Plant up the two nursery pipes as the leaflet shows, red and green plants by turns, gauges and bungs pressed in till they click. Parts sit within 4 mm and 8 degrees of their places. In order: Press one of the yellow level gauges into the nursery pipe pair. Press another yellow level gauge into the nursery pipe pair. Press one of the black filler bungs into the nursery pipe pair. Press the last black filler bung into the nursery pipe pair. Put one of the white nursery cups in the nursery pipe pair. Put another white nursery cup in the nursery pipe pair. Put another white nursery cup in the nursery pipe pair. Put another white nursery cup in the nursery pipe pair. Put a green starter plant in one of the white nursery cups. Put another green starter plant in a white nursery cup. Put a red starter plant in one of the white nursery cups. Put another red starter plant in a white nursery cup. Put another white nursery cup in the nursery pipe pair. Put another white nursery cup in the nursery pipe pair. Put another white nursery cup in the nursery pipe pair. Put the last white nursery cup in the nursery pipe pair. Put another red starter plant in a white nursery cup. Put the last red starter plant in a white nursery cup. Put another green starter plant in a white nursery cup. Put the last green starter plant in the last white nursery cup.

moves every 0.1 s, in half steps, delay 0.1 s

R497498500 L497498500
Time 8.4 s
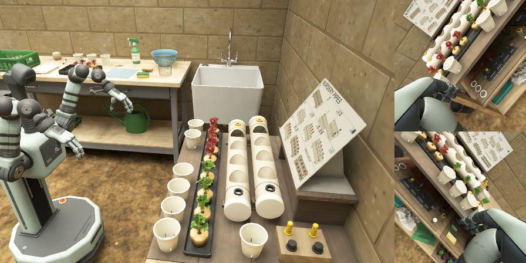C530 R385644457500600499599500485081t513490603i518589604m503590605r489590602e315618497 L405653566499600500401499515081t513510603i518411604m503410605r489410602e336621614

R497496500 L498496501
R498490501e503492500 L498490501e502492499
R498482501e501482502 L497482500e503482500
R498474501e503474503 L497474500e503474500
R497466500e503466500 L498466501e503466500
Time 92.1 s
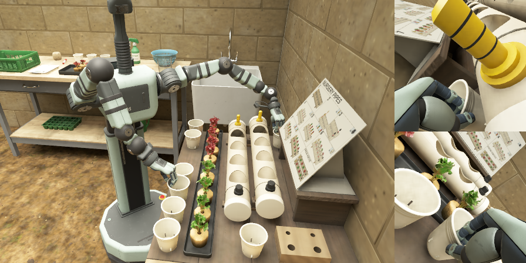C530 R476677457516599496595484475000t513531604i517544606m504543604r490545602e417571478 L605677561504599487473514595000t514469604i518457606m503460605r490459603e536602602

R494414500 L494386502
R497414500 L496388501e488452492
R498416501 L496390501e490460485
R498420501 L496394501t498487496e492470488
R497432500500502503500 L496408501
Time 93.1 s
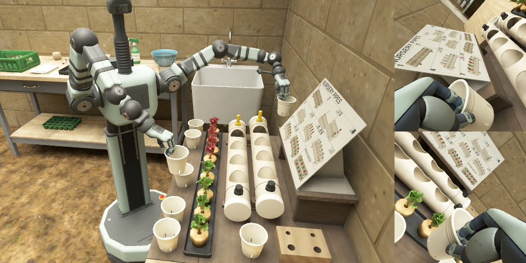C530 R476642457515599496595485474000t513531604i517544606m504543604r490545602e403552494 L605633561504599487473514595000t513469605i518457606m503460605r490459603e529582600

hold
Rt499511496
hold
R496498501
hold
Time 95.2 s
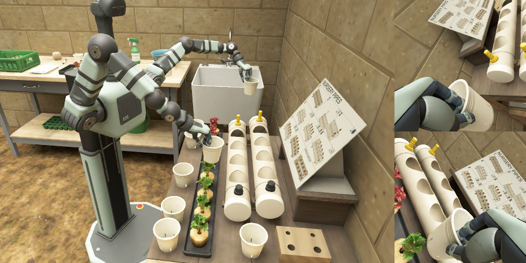C530 R511642472515599504595484527000t513531604i517544606m504543604r490545602e427552468 L568633627511599491428514568000t513469605i518457606m503460605r490459603e485582622

B510478554
Lt498488495i499507497m501504498 B508483543
B506488531
B504492518
hold
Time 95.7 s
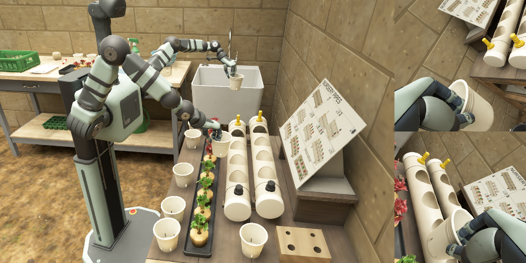C530 R519642480514599507590485542000t513531604i517544606m504543604r490545602e438552462 L550633642512599493418514556000t513469604i517457605m504460605r490459603e468582624

hold
hold
hold
hold
hold
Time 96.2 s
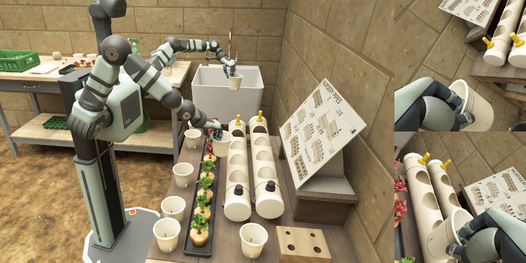C530 R519642480514599507589485542000t513531604i517544606m504543604r490545602e439552461 L550633643512599493418514555000t513469604i517457605m504460605r490459603e467582623

R507492499 L502480472500498500500
R520486501 L508464442500496500500e511456464
R533488501500500497500 L515462416500496497500e517440443
R541492502500502497500 L517474398500494497500
R548494503 L519484391499494498500
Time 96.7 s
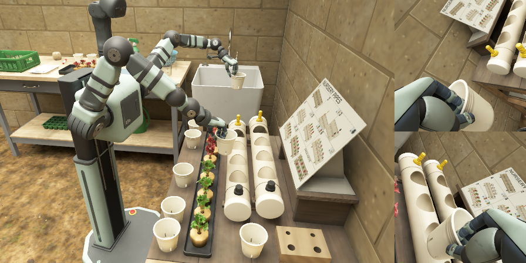C530 R525640481515599507589484542000t513531604i517544606m504543604r490545602e441553461 L553627630513599493417515553000t513469604i517457605m504460605r490459603e468573616

R549494505500502497500 L519490391499494498500
R551496507 L521494392499494498500
R548498506 L519496394500494497500
R549498505500502497500 L519498391500494497500
R551498504499502496500 L519498388499494498500
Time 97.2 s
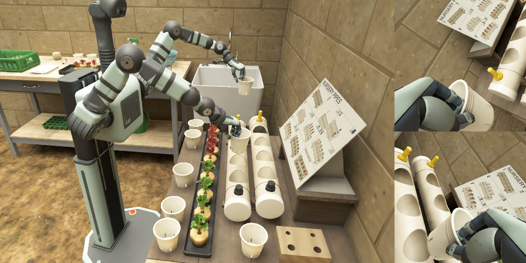C530 R539640482516599506590483541000t513531604i517544606m504543604r490545602e449558462 L559626601515599494414516548000t513469604i517457605m504460605r490459603e471559597

R549500505 L519500391499492498500
R549500505 L519504394500492497500
R549500505500502497500 L519508394500494497500
R551502504499502496500 L519514394499494498500
R549504505 L519520394499494498500
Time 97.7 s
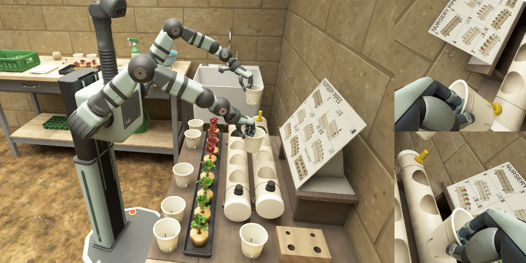C530 R553640483518598506590481539000t513531604i517544606m504543604r490545602e457566463 L565627573517598494411518542000t513469604i517457605m504460605r490459603e473554578

R546504505500502497500 L519526396500494497500
R539506503 L517540401500494497500
R532508504500500497500 L514552412499494498500
R524510503500500497500t500510496r500497499 L509562437
R515512503 L504560465
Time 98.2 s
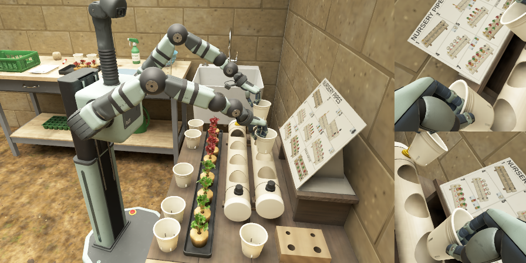C530 R565642484520598505590480539000t513531604i517544606m504543604r490545602e465576464 L570638547518598495409519537000t513469604i517457605m504460605r490459603e479557561

R506508500 L501538486502500499500
L497512497
R494498500
hold
hold
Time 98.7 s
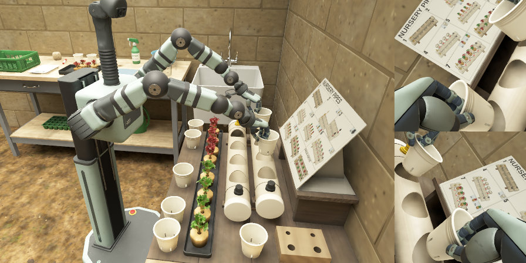C530 R566644484520598505590479538000t513531604i517543605m504543604r490544602e467579464 L571645545519598495409519537000t513469604i517457605m504460605r490459603e483561557

hold
R499500498 L500500500
R499498498 L501498502
hold
L497498500
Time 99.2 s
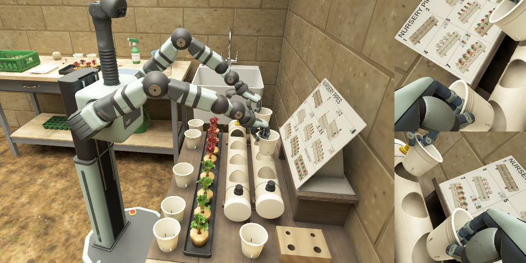C530 R567644484520598505590479538000t513531604i517543605m504543604r490544602e467580464 L572645545519598495409519537000t513469604i517457605m504460605r490459603e483561558

hold
hold
R495518494498500501500 L495518497
R492536491498500504500 L493540495503498500500
R493554492 L496554495
R496558495 L497556497
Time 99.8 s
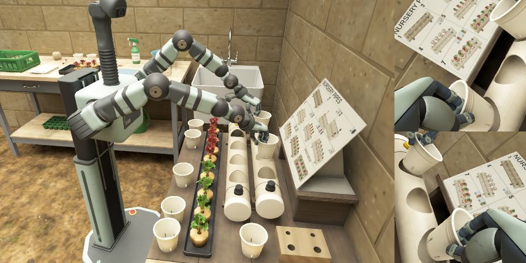C530 R566649483518598504590481539000t513531604i517543605m504543604r490544602e468581464 L571651545519598497409519536000t513469604i517457605m504460605r490459603e485563557

R496554498 L497550500
R497544500 L497538500
R496534501 L497528500
R494526500 L496522498
R496514498 L496514498
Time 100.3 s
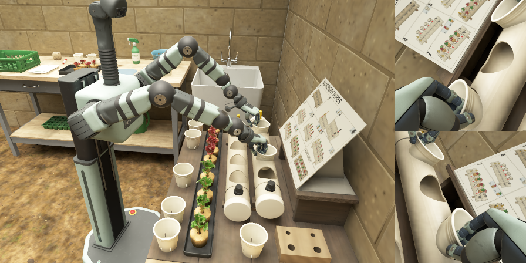C530 R566662483518598504590482539000t513531604i517543605m504543604r490544602e471588464 L571662545519598497409518536000t513469604i517457605m504460605r490459603e490569556

hold
R497498500
hold
hold
hold
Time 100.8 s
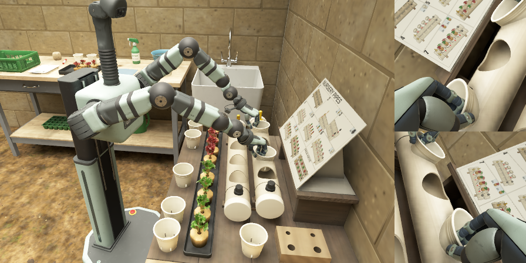C530 R566663483518598504590482538000t513531604i517543605m504543604r490544602e471589464 L571664544519598497409519536000t513469604i517457605m504460605r490459602e491570556

hold
R494496500 L496496498
hold
hold
hold
Rt500505499i500495499r500499499 Lt499494498i500503499m500502499r500501499
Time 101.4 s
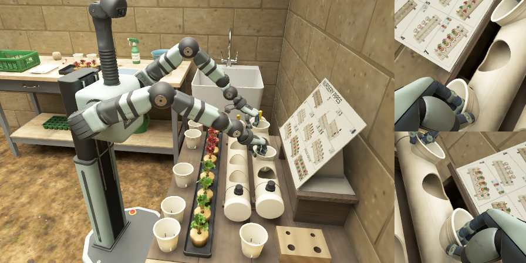C530 R566663483518598504590482538000t513531604i517543605m504543604r490544602e471588464 L571663544519598497409518536000t513469604i517457605m504460605r490459602e491570556

R496496498t499500500i500499500r500500501 L496496498t500501500i500501500m500501500r500500501
R496490498t500499500i500500499m500501500r500501500 L496490498i500499500m500499500r500499500
R496484498i500501499r500501500 L497482500r500499500
R497468500t500500499m500502500r500501499 L497466500t499500500i500499500m500498500r500498500
R496454495t500499499i500502500m500502500r500502500 L493452498500502500500t500501500i500498500m500498500r500498500
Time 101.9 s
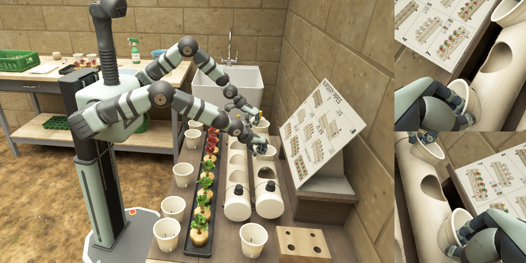C530 R566661483518598504590482538003t513529604i517545605m504544604r490545602e471587464 L571661544519598497409518536001t514471605i517456606m504459605r490458603e490569556

R491450481500504500500t500495500i500506500m500506500r500505500 L474452485500510500500t500505499i500494499m500495500r500495500
R484460461500508500500t500491500i500512500m500510501r500509500 L452458472500520500500t500508499i500490499m500488500r501493499
R478472437500512500500t500489500i500513500m500513501r500511500 L433472460501528502500t499510500i500488500m500485500r500489500
R475482419501514502500t500491500i501511500m500512501r500512500 L421484452501534502500t499511501i501488501m499485501r500486500
R472492410501514502500 L415494447501536502500t500507501r500490500
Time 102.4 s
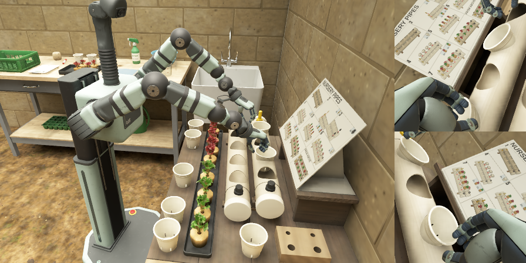C530 R563651474518598503593482532024t513520604i517557605m504556605r490556602e467579461 L560651538517598494416518551022t513479604i517445605m504446605r490448602e483561556

R471498409501516502500t500499500 L413498448500538503500t500503500r500492500
R470500410500516500500 L413500448500538503500t500499500m500498500
R471500411500516500500 L414500450500538503500
R471502411501516502500 L413502448501538502500
R471504411501516502500 L415504447501538502500e487494482
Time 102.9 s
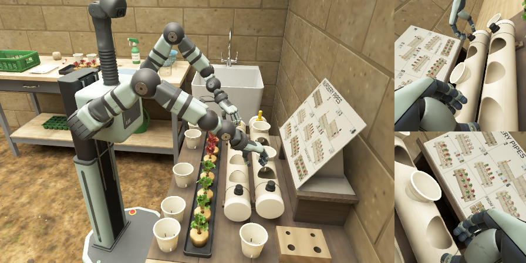C530 R555651450518598501597482519032t513517604i518561605m504562605r490562602e462573451 L538651524513599489438516576032t513483605i518439606m504439605r490438602e476555556

R472504410501516502500 L415506447500538503500e489498481
R472506413501516502500 L416508449500538503500e493500482
R472510413500516500500 L414512450500538503500
R472512413500514500500 L414514450500538503500
R472518416501514502500 L414516450501536502500
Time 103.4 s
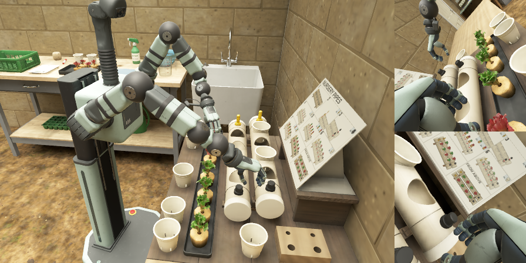C530 R548654426517599500598483504032t513517604i518561605m504562605r490562602e457572440 L515653510507599486467515593032t513483605i518439606m504438605r490438602e472554551

R472524416501516502500 L416520449501536502500
R475530419500516500500 L416528449501538502500
R476538423500514500500 L416536451500538503500
R480548438500510500500 L425550456500534503500e529532470
R485554452500508500500 L437560464500528503500e543540476
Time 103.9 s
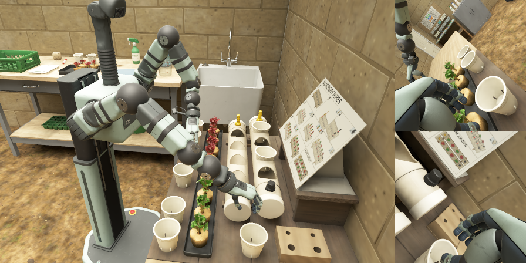C530 R541662404516599499598484491032t513517604i518561605m504562605r490562602e455577430 L493661496501599486500514599032t513483605i518439606m504438605r490438602e471556542

R492548472500506500500 L459556477498518501500e544542481
R495538488 L478548490500508500500
R497520500 L492528499500502500500
R497506503500500500500
hold
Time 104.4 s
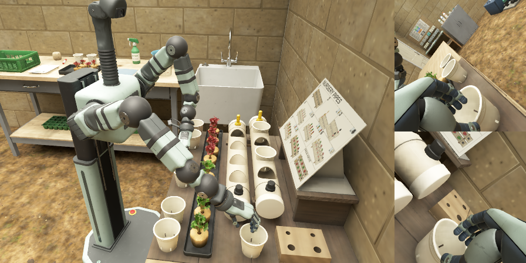C530 R540673398516599498598484488032t513517604i518561605m504562605r490562602e457585425 L486673491498599486512514598032t513483605i518439606m504438605r490438602e480565537

hold
L498500501
hold
R500498506
hold
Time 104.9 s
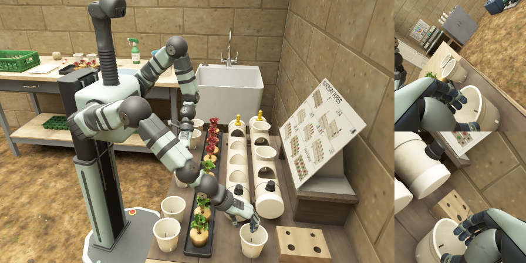C530 R540673398515599498598484488032t513517604i518561605m504562605r490562602e457585425 L486673491498599486511514598032t513483605i518439606m504438605r490438602e480566537

hold
R500498503
R500498503
hold
R496500501t500503500i500497500m500497500r500496500 L501502502t500495500i500505500m500504500r500504500
R489506499t500504500i500495500m500495500r500495500 L506506498t500494500i500507500m500505500r500505500
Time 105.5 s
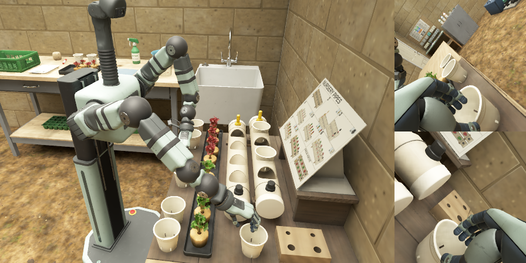C530 R540673398515599498598484488032t513517604i518561605m504562605r490562602e457585425 L486673491498599486511514598032t513483605i518439606m504438605r490438602e480566537

R487520498r500495500 L507520496500502500500t500494500i500507500m500505500r500505500
R492538499t500503500i500496500m500495500r500495500 L503536497t500495500i500507500m500506500r500505500
R496544501t500503500i500495500m500495500r500495500 L502542499t500495500i500507500m500506500r500505500
R498536501m500495500r500495500 L501536502t500495500i500507500m500506500r500506500e530534501
R498520501t500503500i500495500m500495500r500495500 L500522503t500495500i500507500m500506500r500506500e523522509
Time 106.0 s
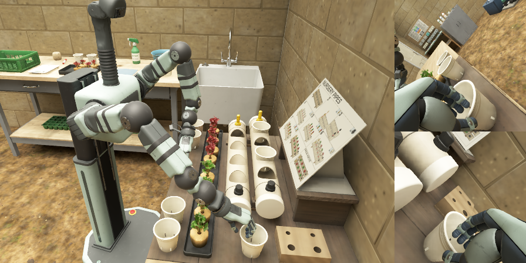C530 R538680398515599498598485488020t513522604i518555605m504555605r490555602e458589424 L487680490498599486512514598015t513475605i518449606m504446606r490445602e485572535

R498506504t500503500i500495500m500495500r500495500 Lt500495500i500507500m500506500r500506500
Rt500503500i500495500m500495500r500495500 Lt500495500i500506499m500506500r500506500
R497498503t500503500i500495500m500495500r500494500 Lt500494500m500506500r500506500
Rt500503500i500495500m500495500r500494500 Lt500496499i500504499m500501499r500507500
Rt500504500i500495500m500495500r500495500 Lt501491496i499506498m500500498r500503499
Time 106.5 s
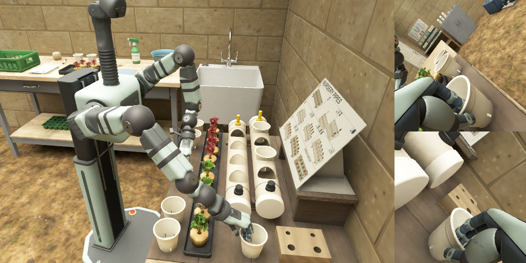C530 R538683398516599498598484488009t513526604i518548605m504547605r490547602e459592424 L487683490498599486512514598002t513470605i518457606m504455606r490454603e487574536

Ri500495500m500496500 Lt501486494i499509497m500501498r500503499
Rt500504501 Lt501485494
Rt500503499m500500499r500496500 Li499509497
Rt500508498i499495498m500499499r500495499 L497500503t500486495m500501500
Rt501512495i499493496m500498498r500497498
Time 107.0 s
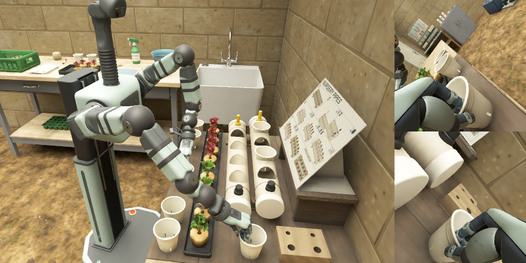C530 R538683398515599498598484488002t513529605i518544606m504542605r489542603e459592424 L487683490498599486512514598000t514469604i518457606m504457604r489456603e487574536

R500480503r501497499 L500480503
R498450504t501513495i500491497m500497499 L500444503
R498422507t500512496r501498499 L501412504500498500500
R498408513r500497498 L504394507500496500500
R503406519i498490496 L516390510499492498500
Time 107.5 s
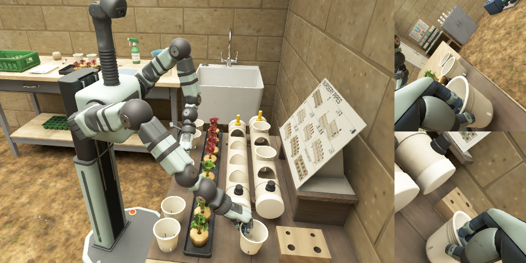C530 R538674398516599499598484488000t514530604i519543606m504540604r490541603e457585425 L488673490498599486512514598000t513469605i518458605m504458604r489456603e481565539

R508408528 L529392512499488498500t500486495r501504498
R513414536497498500500i498493497 L544400517500484500500
R515418545497496500500 L559408523500480500500
R519426555499496498500 L573420529499474498500
R521434564499496498500 L584436533499468498500r500502499e485488529
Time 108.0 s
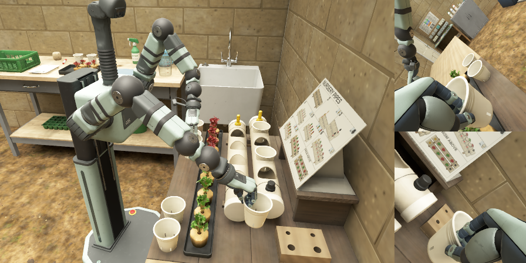C530 R541651406516599498598484489000t514530604i517543606m504539604r489540602e452571432 L497645494501599486500514599000t513469605i518458605m504458604r490456603e464550552

R525444571499496498500 L592452536499464498500e500498518
R526454576499496498500 L598468537497462497500e515504514
R530464580499496498500 L601482537497462497500e525510510
R529472583499496498500 L602492539497462497500
R529480586499494498500 L601498537497462497500
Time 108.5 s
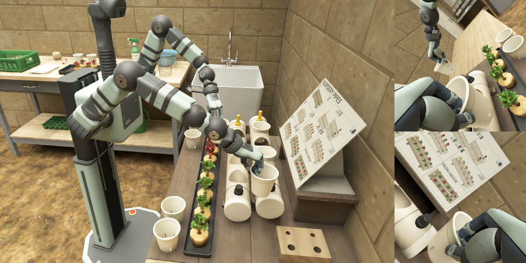C530 R549637424518598498598482493000t514530604i517543606m504539604r489540602e452565444 L522634503507599485468516593000t513469605i518458605m504458604r489456603e464549557

R531486587497494497500 L601502537497460497500
R531494587497494497500t499512496i500491497 L601506537500460497500
R531500584499494498500 L600508536500462497500
R528516579499496498500 L600516536497462497500
R522534565500496497500 L595526534497462497500
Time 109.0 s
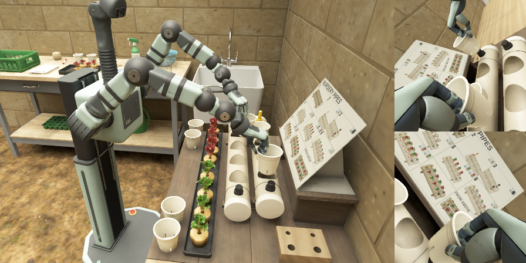C530 R558634448519598497598481499000t513530604i518543606m504539604r489540602e457566456 L550635513513598488438517576000t513469605i518458605m504458604r489456603e474554557

R514546546 L577536528500470497500
R507546523 L551542516500480497500
R499536508499500498500 L525534507499488498500
R496516501 L505516503
Lt499486495i499507497r501504498
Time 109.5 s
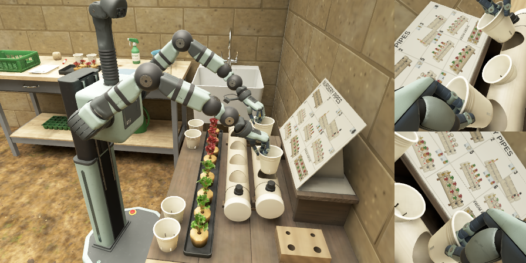C530 R562645458521598497598479500000t513529604i518542605m504539604r489540602e462572462 L569645520516598491422519559000t513469605i518458605m504458604r489456603e485563555

hold
hold
L499500498502500499500r500502499
Rt498513495i499493497r501498500
R497498497
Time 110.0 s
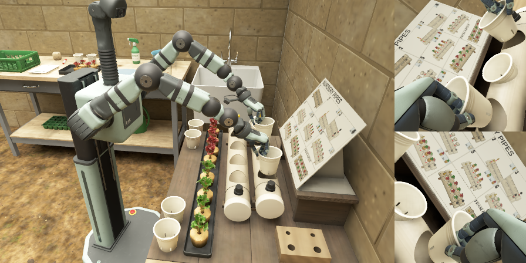C530 R562645458521598497598479500000t513529604i518542605m504539604r489540602e462572462 L569645520517598491421519559000t513469605i517458605m504458604r490456602e485563555

R496498495
hold
hold
hold
R498516507m500498499r501496498 L500510497505500509500
